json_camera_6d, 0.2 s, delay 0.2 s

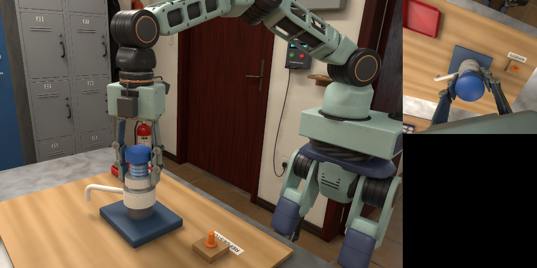R -129 79 637, -4 95 30, 97 11 -22, 58. Camera 408, 4 -95 -31
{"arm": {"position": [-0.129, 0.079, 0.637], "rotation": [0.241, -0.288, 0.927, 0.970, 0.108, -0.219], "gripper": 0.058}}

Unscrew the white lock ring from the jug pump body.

{"arm": {"position": [-0.128, 0.078, 0.637], "rotation": [-0.645, -0.254, 0.721, 0.763, -0.175, 0.622], "gripper": 0.049}}
